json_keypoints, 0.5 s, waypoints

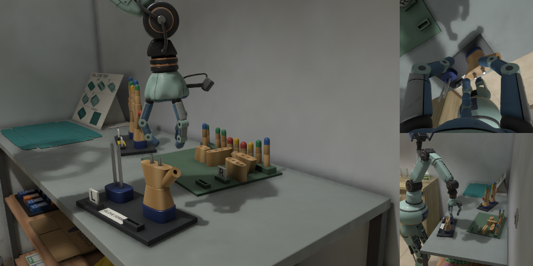R 443 -225 182, 3 -1 -100, -90 -44 -3, 52, tips 0 -34 147, 30 17 146, -29 17 147. Base. Camera 24 -882 372, 59 78 -22, 79 -61 -3
{"arm": {"points": [439.0, -223.4, 302.2, 475.6, -209.0, 183.2, 410.7, -241.0, 181.4], "thumb": [0.0, -34.2, 146.8], "index": [29.8, 17.1, 146.3], "middle": [-29.3, 17.1, 146.6]}, "base": [0.0, 0.0, 0.000]}

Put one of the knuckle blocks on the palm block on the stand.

{"arm": {"points": [530.9, -192.4, 267.6, 560.7, -164.0, 149.2, 524.0, -226.3, 147.2], "thumb": [0.0, -34.3, 146.8], "index": [29.4, 16.8, 146.2], "middle": [-29.4, 17.3, 146.5]}, "base": [0.1, 0.3, 0.000]}
